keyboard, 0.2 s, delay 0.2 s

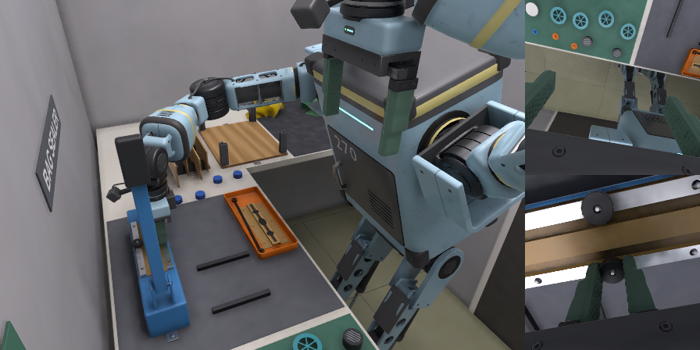R -255 607 711, -1 100 1, -40 -1 91, 22. L 110 185 416, 0 100 0, -37 0 93, 110. Base. Camera 1529, -1 53 85, 100 1 0

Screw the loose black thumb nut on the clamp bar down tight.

R> e2 x22
